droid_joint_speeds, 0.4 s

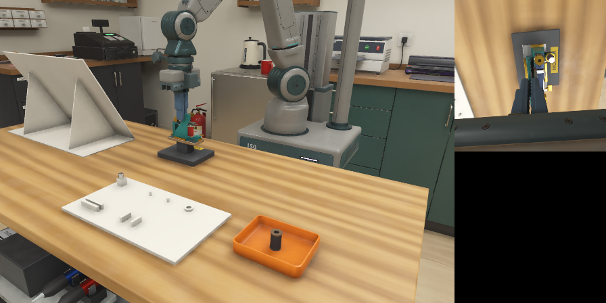R joints 42 11 22 120 -5 49 -107, 428 -148 128, 1 0 -100, -100 0 -1, 3. Torso joints 453. Base. Camera 1090 413 353, -79 -50 -36, -54 84 1

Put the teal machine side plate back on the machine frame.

[-0.01, 0.04, -0.01, 0.02, -0.02, -0.05, 0.02, 1.00, -0.001, 0.000, 0.000, 0.000]
